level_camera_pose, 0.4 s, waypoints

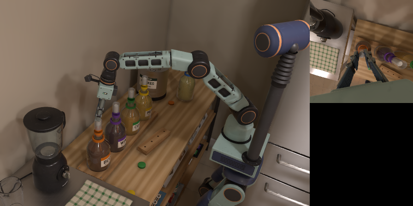R -174 886 1167, -20 98 -3, -9 1 100, 21. Base. Camera 1219, 5 56 82, 100 -9 0
R456722542480598497491501600021 B500500500

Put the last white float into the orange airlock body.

R456723542479598497491501600040
